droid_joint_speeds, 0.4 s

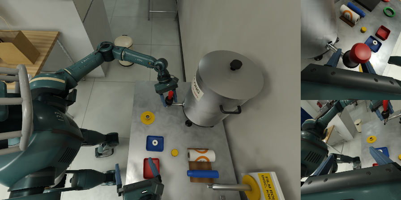R joints 54 47 -24 109 -54 89 -22, 376 -134 292, -21 86 -46, 95 7 -30, 110. L joints 90 45 -88 77 -60 61 -49, 587 161 161, 19 -64 -74, -96 -29 0, 57. Torso joints 333. Base. Camera 421 -180 839, 8 48 -87, 99 -14 1

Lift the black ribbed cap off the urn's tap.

[0.00, 0.00, 0.00, 0.00, 0.00, 0.00, 0.00, 0.00, -0.05, -0.63, 0.16, -1.18, 0.24, 1.20, -1.47, 0.48, 0.001, 0.000, 0.000, 0.000]
